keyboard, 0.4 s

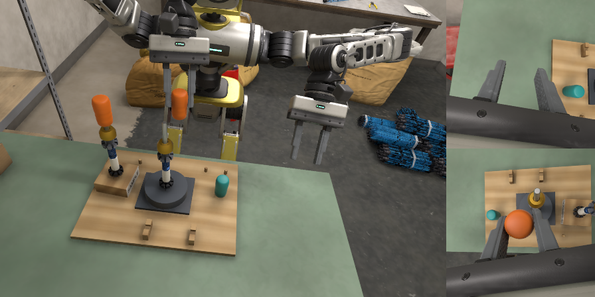R -47 340 472, 6 86 -51, -99 0 -13, 32. L 229 414 420, -11 77 -63, -98 0 17, 40. Base. Camera 607, 8 70 71, 99 -12 0

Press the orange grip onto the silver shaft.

R> a22 r23 s40 x10
